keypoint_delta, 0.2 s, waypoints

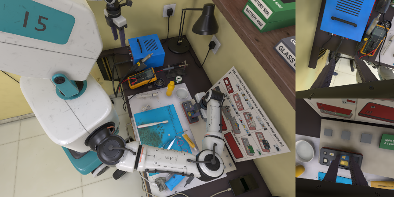R 287 857 338, -6 99 12, 27 13 -96, 29. L -151 648 694, 0 100 0, 66 0 -76, 60. Base. Camera 898, 1 89 45, 100 -2 0

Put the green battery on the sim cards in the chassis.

R516486487491497533513503456 L500500500 B500500500
